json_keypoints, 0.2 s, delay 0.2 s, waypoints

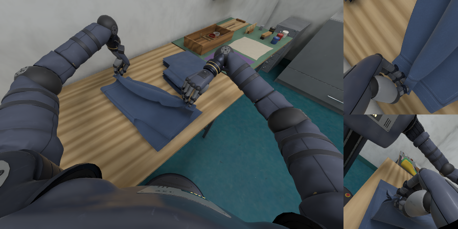R 439 5 108, -40 28 -87, -72 50 49, 0, tips 14 39 124, 21 51 125, 3 48 126, -13 47 122, -28 49 109. L 593 416 69, -37 51 -78, -66 45 60, 0, tips 18 -38 124, 22 -54 125, 6 -52 126, -12 -47 122, -28 -49 109. Base. Head 12 56. Camera 119 15 487, 55 12 -83, 21 -98 0
{"right": {"points": [486.8, -28.3, 212.4, 445.8, 0.4, 102.9, 431.5, 10.3, 112.7], "thumb": [14.5, 38.7, 124.3], "index": [20.7, 51.5, 125.5], "middle": [3.3, 48.4, 125.7], "ring": [-12.7, 46.9, 121.9], "little": [-27.7, 49.3, 109.3]}, "left": {"points": [637.0, 355.1, 163.1, 586.6, 420.4, 75.4, 599.7, 411.3, 63.4], "thumb": [17.8, -37.9, 124.0], "index": [21.6, -54.1, 125.3], "middle": [6.0, -51.6, 126.2], "ring": [-12.4, -47.5, 121.9], "little": [-27.6, -48.9, 109.2]}, "base": [0.0, 0.0, 0.000], "head": [0.209, 0.979]}

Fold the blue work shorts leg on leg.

{"right": {"points": [447.7, -0.3, 248.2, 412.0, 24.3, 135.8, 397.2, 34.6, 144.6], "thumb": [20.7, 77.2, 103.1], "index": [19.4, 30.4, 115.1], "middle": [5.4, 37.9, 119.2], "ring": [-12.7, 46.8, 121.9], "little": [-27.5, 49.6, 109.3]}, "left": {"points": [610.5, 373.4, 186.6, 567.1, 434.9, 92.6, 581.0, 425.2, 82.0], "thumb": [20.6, -75.0, 103.8], "index": [19.2, -32.9, 115.0], "middle": [5.0, -38.8, 119.5], "ring": [-12.4, -48.2, 121.9], "little": [-27.0, -49.7, 109.1]}, "base": [0.2, 0.0, 0.001]}
